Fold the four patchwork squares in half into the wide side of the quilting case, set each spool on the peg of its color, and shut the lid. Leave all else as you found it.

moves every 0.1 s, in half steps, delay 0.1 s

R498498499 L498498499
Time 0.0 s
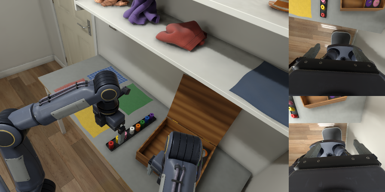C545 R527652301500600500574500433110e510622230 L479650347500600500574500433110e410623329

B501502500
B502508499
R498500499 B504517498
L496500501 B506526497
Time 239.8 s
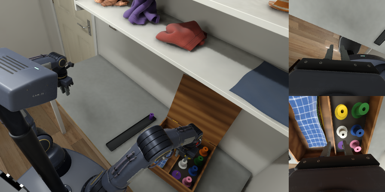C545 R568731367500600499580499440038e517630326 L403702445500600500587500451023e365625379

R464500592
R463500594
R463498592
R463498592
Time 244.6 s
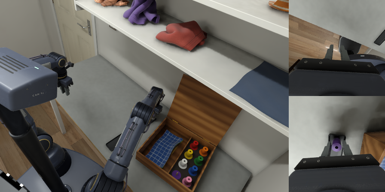C545 R536754451500600499580499440033e511665384 L402702445500600500587500451023e365625379

R499498496500500500495
R499498498502500499495
R499498498502500499495
R499498498500500500500
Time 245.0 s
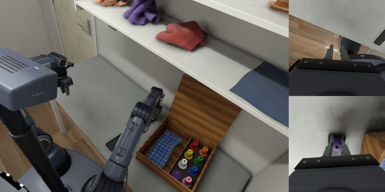C545 R536754451500600500580500440029e511665383 L402702445500600500587500451023e365625379

R499498498500500500495
hold
hold
R499494498
R499488498
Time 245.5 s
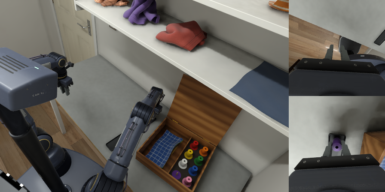C545 R536754451500600499580500440028e511665383 L402702445500600500587500451023e365625379

R499478498
R501468498
R501458498
R499448498
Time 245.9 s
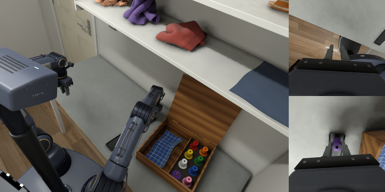C545 R536750451500600499580500440028e511663382 L402702445500600500587500451023e365625379

R499436496
R503426489
R509426468
R516432447
